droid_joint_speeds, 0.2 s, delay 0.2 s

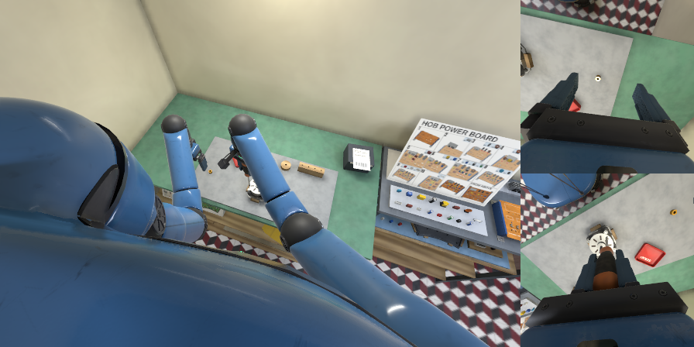R joints -52 41 64 0 -105 62, 435 244 236, 0 0 -100, 16 99 0, 30. L joints 40 11 99 0 -109 -34, 400 480 164, 0 0 -100, -10 99 0, 94. Torso joints 803. Base. Head 25 60. Camera 90 29 912, 45 21 -87, 43 -90 0

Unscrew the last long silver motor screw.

[0.00, -0.01, 0.00, 0.01, 0.00, 2.12, 0.74, 0.00, 0.00, 0.00, 0.00, 0.00, 0.00, 0.00, 0.000, 0.000, 0.000, 0.00, 0.00, 0.00]
